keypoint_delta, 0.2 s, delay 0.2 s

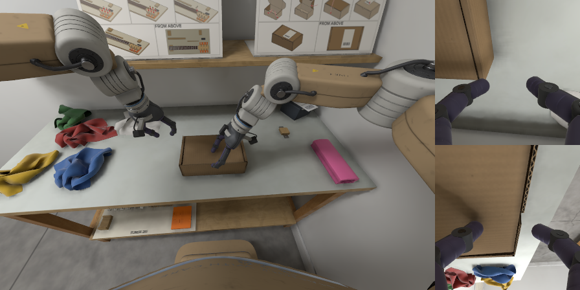R -11 411 303, -50 86 -9, 5 -7 -100, 51, tips 0 -34 146, 0 34 146. L -191 365 370, 12 96 25, -99 13 -4, 38, tips 0 28 145, 0 -27 146. Base. Head -3 49. Camera 1310, 0 76 66, 100 0 0

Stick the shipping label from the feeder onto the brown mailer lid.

R519459500500501504501500495t500500499i500500500 L484483457486499500495503501t500501500i500499500 B500500500
